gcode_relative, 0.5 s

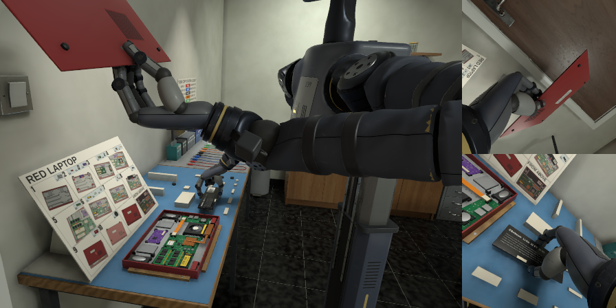R 345 -313 33, 0 0 -100, 98 -20 0, 53, tips 15 13 124, 24 81 126, 6 81 125, -10 41 57, -21 41 53. L 482 320 533, 49 -14 86, -86 3 50, 0, tips 15 -41 124, 20 -53 125, 3 -50 125, -12 -48 119, -28 -53 108. Base. Camera 384 724 522, -11 -95 -29, -99 10 4

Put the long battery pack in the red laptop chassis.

T1 G91 G1 X50.3 Y70.1 Z27.9 A-0.5 B-2.4 C-0.9 S37.8
T1 M100 (ring) -0.9 1.5 -1.2
T1 M100 (little) -0.3 0.8 -1.8
